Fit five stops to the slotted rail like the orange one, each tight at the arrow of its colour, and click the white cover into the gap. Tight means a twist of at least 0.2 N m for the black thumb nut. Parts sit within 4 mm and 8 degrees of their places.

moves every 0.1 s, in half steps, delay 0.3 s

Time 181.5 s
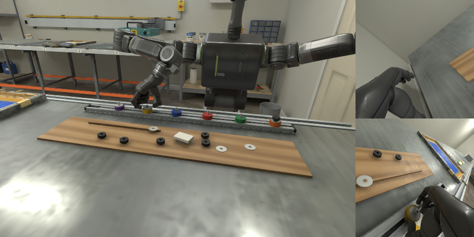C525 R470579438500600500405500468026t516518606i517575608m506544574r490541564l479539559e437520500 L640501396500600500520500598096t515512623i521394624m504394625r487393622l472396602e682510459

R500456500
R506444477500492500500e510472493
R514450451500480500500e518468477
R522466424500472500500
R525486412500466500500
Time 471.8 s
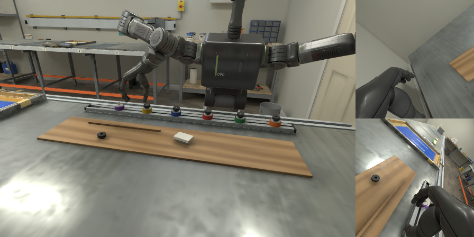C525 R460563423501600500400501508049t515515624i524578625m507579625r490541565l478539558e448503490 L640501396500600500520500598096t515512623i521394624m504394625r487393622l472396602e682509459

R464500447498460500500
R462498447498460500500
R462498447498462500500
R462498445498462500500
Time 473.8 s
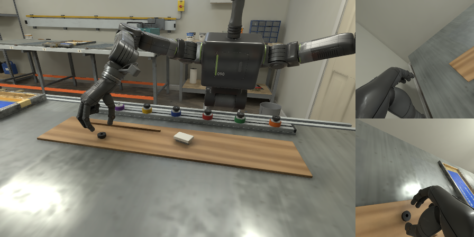C525 R441575391500600500422500438040t515519624i524574625m507574625r490541566l479539559e446515485 L640501396500600500520500598096t515512623i521394624m504394625r487393622l472396602e682509459

R500514502t500503500i500496500m500495500
Rt500503500i500496500m500495500
Rt500503500i500496500m500495500
Rt500503500i500496500m500495500
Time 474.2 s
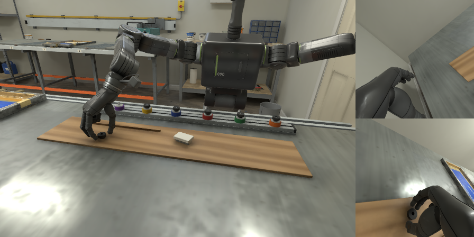C525 R441581391501600500422500438031t515522624i524569625m507568625r490541566l479539559e446517484 L640501396500600500520500598096t515512623i521394624m504394625r487393622l472396602e682509459

Rt500503500i500496500m500495500
Rt500503500i500496500m500495500
Rt500499500i500496500m499500500
Ri500496500m500501499
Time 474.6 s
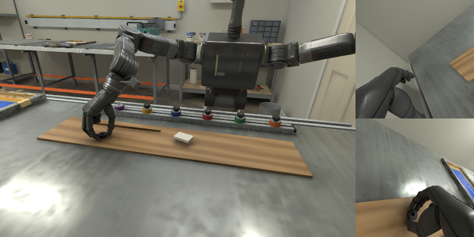C525 R441581391501600500422500438023t515525624i524564625m507563625r490541566l479539559e446517484 L640501396500600500520500598096t515512623i521394624m504394625r487393622l472396602e682509459

Ri500496500
Ri500495500
Rt500505500i499499500m500498500
Rt500507499i499500499m500497499r500500497l500500498
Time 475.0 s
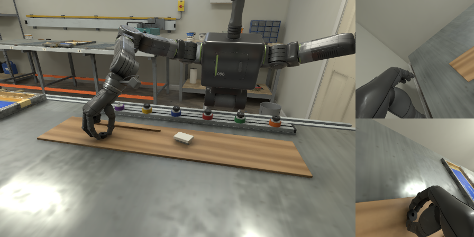C525 R441581391501600500422500438022t515524624i524560625m506563625r490541566l479539559e446517484 L640501396500600500520500598096t515512623i521394624m504394625r487393622l472396602e682509459

Rt500507499i499500499m500496500
Rt500506499i500497499m500496499r500500497l500500497
Rt500507499i500496499r500500497
Rt500508499i499495499m499495499r500500497l501501498
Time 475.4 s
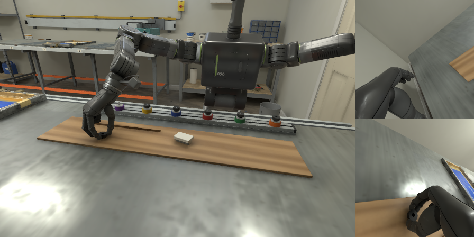C525 R441581391501600500422500438020t515526624i523560625m507562625r490541564l479539558e446517484 L640501396500600500520500598096t515512623i521394624m504394625r487393622l472396602e682509459

Ri499496499m499495498r500500497l501501498
Rt500508498r500500497l501501498
R500494502l500500498
R500474502r500501498l500500498
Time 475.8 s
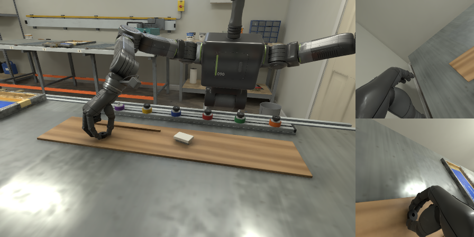C525 R441581391501600500422500438019t515526625i523559625m506561625r490541561l479540555e446517484 L640501396500600500520500598096t515512623i521394624m504394625r487393622l472396602e682509459

R500448502
R500428506
R501422514500496500500i500497499r499501498l500501499
R499438542500486500500
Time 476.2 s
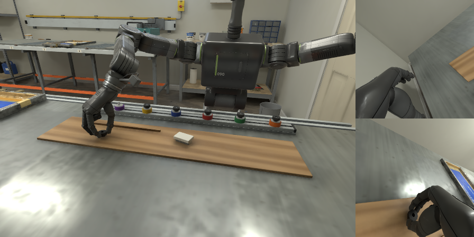C525 R441576391500600500422500438019t515526624i523559625m506561625r490541558l479540553e447515485 L640501396500600500520500598096t515512623i521394624m504394625r487393622l472396602e682509459

R496458575500474500500
R494480599500466500500t500509498r500501499
R492492607500462500500t500510498i499497499m500495498
R494498607500462500500t500511498i499496499m500494498e459532616
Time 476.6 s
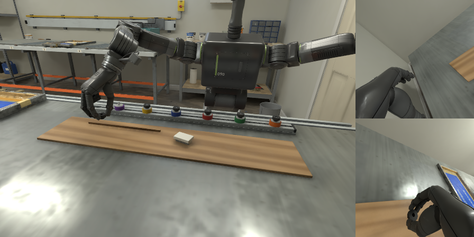C525 R441564399500600500428500431018t515526624i524558625m506561625r490542557l478541552e442512495 L640502396499600500520500598096t515512623i521394624m504394625r487393622l472396602e682509459

R496500607502462500500t500512497l500500499
R496500609502460500500t500511497
R494502607502462500500
R495504597500466498500
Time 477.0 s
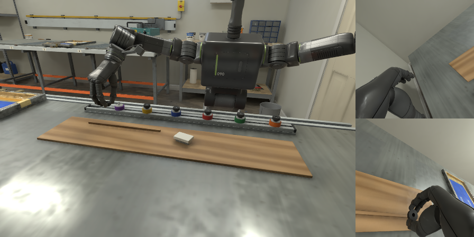C525 R439563420500600499448499414018t515527624i524559625m506561625r490543556l478541551e433518519 L640501396500600500520500598096t515512623i521394624m504394625r487393622l472396602e682509459

R496506581500472498500
R498516554502480500500
R500522528502490500500
R501518512502496500500t499507499i499497499m500495498
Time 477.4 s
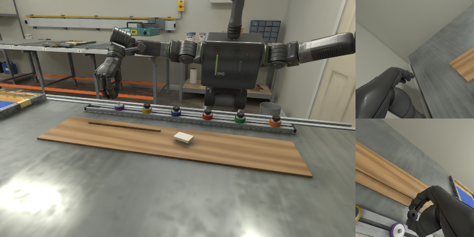C525 R438564440500600499470499405018t515527624i524559625m506562626r490543556l478541551e431532539 L640501396500600500520500598096t515512623i521394624m504394625r487393622l472396602e682509459

hold
hold
Rt500508498l500500501
hold
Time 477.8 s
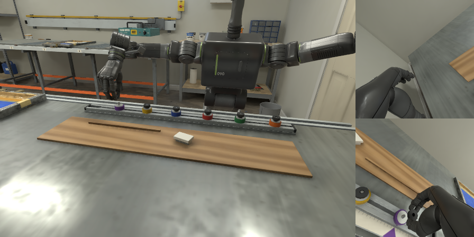C525 R438568443500600500475500403019t515526624i523559625m506562625r490543556l478541551e431535543 L640501396500600500520500598096t515512623i521394624m504394625r487393622l472396602e682509459

R502498500
R506500502
R510504501
R512504501
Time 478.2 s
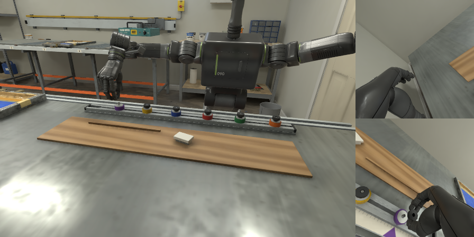C525 R438567443500600500475500403018t515526624i523559625m506562625r490543556l478541551e431535543 L640501396500600500520500598096t515512623i521394624m504394625r487393622l472396602e682509459

R512504501
R508504501
R506508502
R504510502
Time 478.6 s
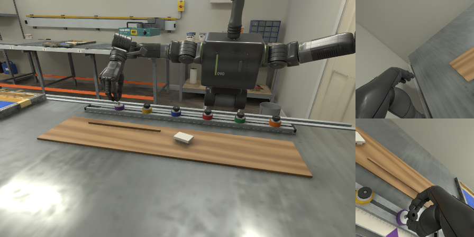C525 R440569443500600500475500403018t515526624i523559625m506562625r490543556l478541551e431535543 L640501396500600500520500598096t515512623i521394624m504394625r487393622l472396602e682509459

R504510502
R502510502
R502510502
R500508502
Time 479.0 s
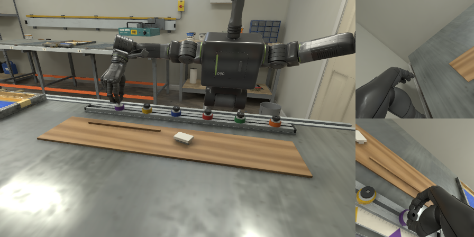C525 R441571443500600500475500403018t515526624i523559625m506562625r490543556l478541551e431535543 L640501396500600500520500598096t515512623i521394624m504394625r487393622l472396602e682509459

R500502502
hold
R500498502t500510498m500494497
Rl501500500
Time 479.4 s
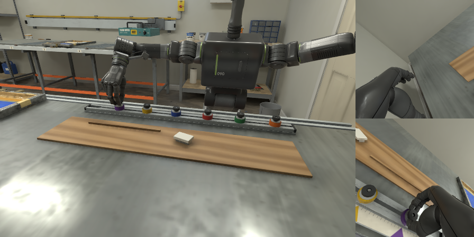C525 R441573443500600500475500403018t515526624i523559625m506561625r490543556l478541551e431535543 L640501396500600500520500598096t515512623i521394624m504394625r487393622l472396602e682509459

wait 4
R500498500500514500500t500509498
R498498500498530500500
R498498500498538500500t500510498
R500498502500538500500
